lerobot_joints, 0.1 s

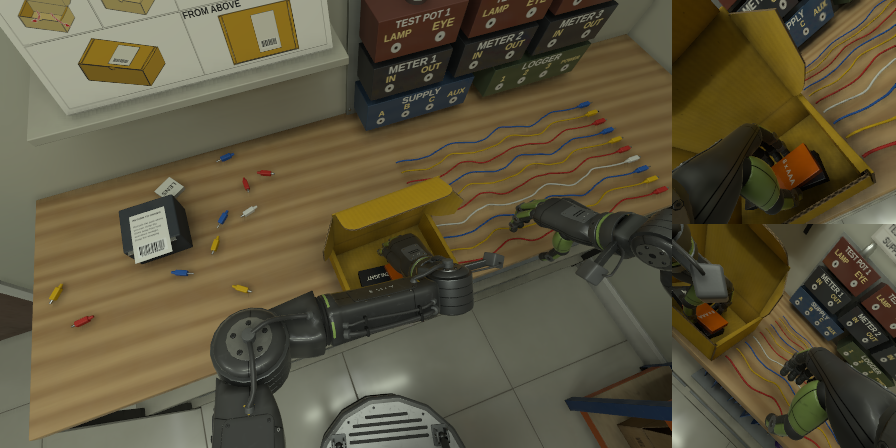R joints 40 48 -31 104 56 -76 8, 522 -250 922, 0 -1 -100, 90 44 -1, 57, tips 15 10 124, 21 83 125, 4 83 125, -12 84 122, -28 86 109. L joints 74 9 -96 86 37 -86 100, 522 -21 838, 0 0 -100, -96 -28 0, 44, tips 15 -12 124, 21 -72 126, 4 -71 125, -12 -70 121, -28 -90 109. Torso joints 418. Base. Camera 300 139 1539, 43 -2 -90, -9 -100 -1
{"right_j1.pos": 40.1, "right_j2.pos": 47.6, "right_j3.pos": -31.3, "right_j4.pos": 104.3, "right_j5.pos": 56.4, "right_j6.pos": -75.7, "right_j7.pos": 7.6, "right_grip.pos": 60, "right_thumb_x.pos": 15.0, "right_thumb_y.pos": 10.3, "right_thumb_z.pos": 124.1, "right_index_x.pos": 21.1, "right_index_y.pos": 82.5, "right_index_z.pos": 125.1, "right_middle_x.pos": 3.7, "right_middle_y.pos": 82.7, "right_middle_z.pos": 124.9, "right_ring_x.pos": -12.3, "right_ring_y.pos": 83.6, "right_ring_z.pos": 121.8, "right_little_x.pos": -27.5, "right_little_y.pos": 85.6, "right_little_z.pos": 108.9, "left_j1.pos": 73.9, "left_j2.pos": 8.6, "left_j3.pos": -96.0, "left_j4.pos": 86.0, "left_j5.pos": 37.4, "left_j6.pos": -85.8, "left_j7.pos": 100.1, "left_grip.pos": 46, "left_thumb_x.pos": 15.4, "left_thumb_y.pos": -12.4, "left_thumb_z.pos": 124.4, "left_index_x.pos": 21.2, "left_index_y.pos": -71.6, "left_index_z.pos": 126.0, "left_middle_x.pos": 4.4, "left_middle_y.pos": -71.1, "left_middle_z.pos": 125.2, "left_ring_x.pos": -12.0, "left_ring_y.pos": -70.2, "left_ring_z.pos": 121.5, "left_little_x.pos": -27.6, "left_little_y.pos": -90.2, "left_little_z.pos": 108.9, "t1.pos": 417.9, "forward.pos": 0.0, "left.pos": 0.0, "turn_left.pos": 0.0}

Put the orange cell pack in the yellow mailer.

{"right_j1.pos": 40.1, "right_j2.pos": 47.6, "right_j3.pos": -31.3, "right_j4.pos": 104.4, "right_j5.pos": 56.4, "right_j6.pos": -75.8, "right_j7.pos": 7.6, "right_grip.pos": 60, "right_thumb_x.pos": 15.1, "right_thumb_y.pos": 11.1, "right_thumb_z.pos": 124.1, "right_index_x.pos": 21.1, "right_index_y.pos": 82.7, "right_index_z.pos": 125.1, "right_middle_x.pos": 3.7, "right_middle_y.pos": 82.8, "right_middle_z.pos": 124.9, "right_ring_x.pos": -12.1, "right_ring_y.pos": 83.0, "right_ring_z.pos": 121.7, "right_little_x.pos": -27.6, "right_little_y.pos": 85.3, "right_little_z.pos": 108.8, "left_j1.pos": 73.7, "left_j2.pos": 8.6, "left_j3.pos": -96.1, "left_j4.pos": 86.0, "left_j5.pos": 37.4, "left_j6.pos": -85.8, "left_j7.pos": 100.1, "left_grip.pos": 54, "left_thumb_x.pos": 15.4, "left_thumb_y.pos": -7.4, "left_thumb_z.pos": 124.4, "left_index_x.pos": 21.2, "left_index_y.pos": -76.6, "left_index_z.pos": 126.0, "left_middle_x.pos": 4.4, "left_middle_y.pos": -76.1, "left_middle_z.pos": 125.2, "left_ring_x.pos": -12.0, "left_ring_y.pos": -76.3, "left_ring_z.pos": 121.5, "left_little_x.pos": -27.6, "left_little_y.pos": -95.2, "left_little_z.pos": 106.9, "t1.pos": 417.8, "forward.pos": 0.2, "left.pos": -0.2, "turn_left.pos": 0.0}
